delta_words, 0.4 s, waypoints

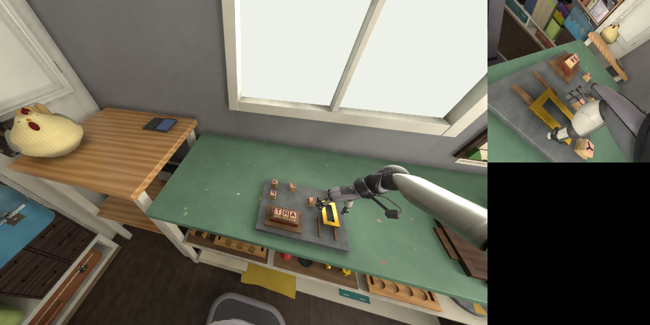R 305 523 276, -2 100 -8, -97 0 24, 64, tips 13 0 105, 20 77 106, 6 77 105, -8 34 55. Base. Camera 575, 0 72 70, 100 0 0

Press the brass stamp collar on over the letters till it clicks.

R down 18 near 2 tipaway 0 close 12t500506500i500494500m500494500r500500499 B500501500
